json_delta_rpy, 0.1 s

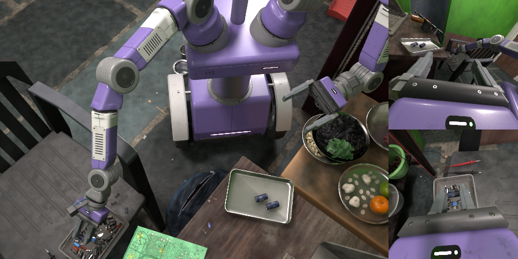R 624 -573 550, 59 -44 -67, -59 -80 0, 31. L 425 80 864, 38 -92 -7, -92 -38 12, 94. Camera 890 -251 1739, -45 5 -89, 10 99 0

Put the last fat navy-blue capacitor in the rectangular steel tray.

{"right": {"position": {"x": -6.1, "y": 12.1, "z": 16.6}, "rotation": {"roll": 0.5, "pitch": 1.2, "yaw": 1.6}, "grip": 0.26}}
